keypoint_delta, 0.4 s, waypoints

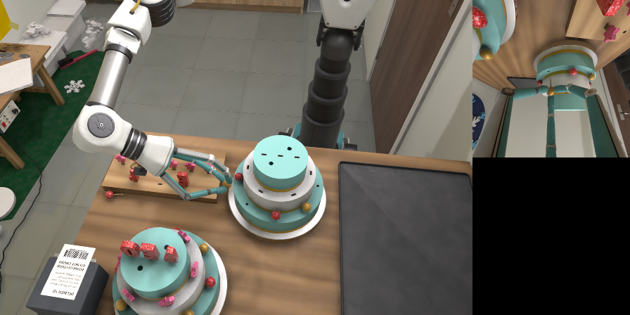R -55 663 436, 79 62 -3, 34 -39 85, 12, tips 0 -13 198, 10 6 198, -11 6 199. Base. Camera 1638, -3 79 61, 100 4 0

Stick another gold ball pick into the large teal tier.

R537532493508491509503494484t500508497i492494497m510495496 B500500500
